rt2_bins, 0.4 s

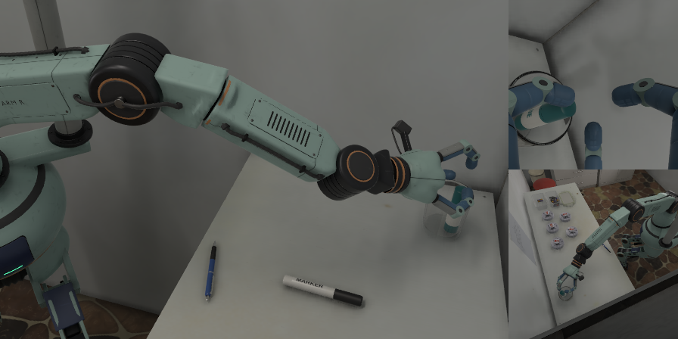R 399 791 140, 14 95 -27, 90 -1 43, 39, tips 0 -28 133, 24 14 133, -24 14 132. Camera 855 135 671, -72 37 -59, 46 89 0

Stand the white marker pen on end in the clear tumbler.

0 117 82 126 89 96 188 184 128 128 128 128 128 128 128 128 128
